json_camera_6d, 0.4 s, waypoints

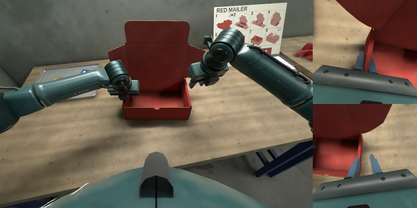R 150 -76 550, -8 30 95, 96 -24 16, 30. L -121 -34 648, 0 28 96, 100 0 0, 9. Base. Head 0 48. Camera 1266, 0 -67 -74
{"right": {"position": [0.150, -0.076, 0.550], "rotation": [-0.280, -0.922, 0.267, 0.957, -0.244, 0.158], "gripper": 0.030}, "left": {"position": [-0.121, -0.034, 0.648], "rotation": [0.003, -0.959, 0.282, 1.000, 0.004, 0.003], "gripper": 0.009}, "base": [0.000, 0.000, 0.000], "head": [-0.001, 0.837]}

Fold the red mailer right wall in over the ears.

{"right": {"position": [0.151, -0.077, 0.550], "rotation": [-0.277, -0.923, 0.268, 0.958, -0.242, 0.156], "gripper": 0.030}, "left": {"position": [-0.121, -0.034, 0.647], "rotation": [0.001, -0.959, 0.283, 1.000, 0.002, 0.004], "gripper": 0.000}, "base": [0.034, 0.053, -0.053], "head": [0.000, 0.836]}
